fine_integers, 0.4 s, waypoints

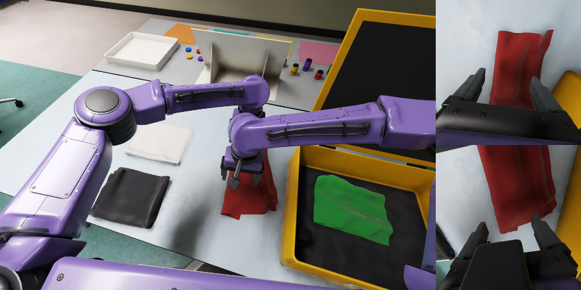R 390 -34 109, -1 -2 -100, -7 -100 2, 85. L 533 -45 110, 1 -1 -100, -8 -100 1, 84. Base. Head 6 54. Camera 122 8 643, 58 6 -81, 10 -100 0
38961,-3387,10938,31242,-1110,-98,8453,53306,-4514,11042,31285,-1248,213,8429,0,0,0,997,9502

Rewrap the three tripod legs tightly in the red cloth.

39306,-3186,9398,31351,-1270,55,8453,52818,-4421,9476,31410,-1257,-22,8429,1,0,3,997,9512
